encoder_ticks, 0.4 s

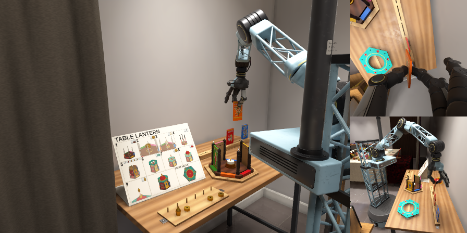R joints -11 51 -37 72 35 63 -37, 889 -132 1108, 9 2 -100, 99 12 9, 0, tips 0 -12 175, 30 96 176, 0 11 177, -30 95 176. Torso joints 602. Base. Camera -551 699 1377, 94 -26 -21, -27 -96 -2
1925,2629,1621,2865,2441,2765,1630,0,0,-12,175,30,96,176,0,11,177,-30,95,176,602,0,0,2048

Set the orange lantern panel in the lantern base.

1796,2532,1570,3079,2439,2676,1731,0,0,-3,171,30,95,177,0,-3,171,-30,95,176,601,0,0,2048
